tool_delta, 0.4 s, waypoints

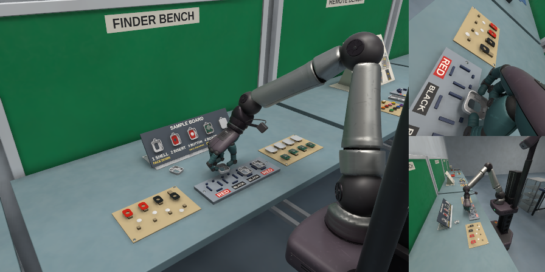R 51 584 896, 0 100 1, -87 0 -49, 20, tips 17 23 107, 17 70 108, 6 44 65, -10 41 58, -21 41 53. Base. Camera 625, -1 46 89, 100 1 0

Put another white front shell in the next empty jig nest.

R528489506500501485485t500502499i500495498m500500500r499501499l501499500
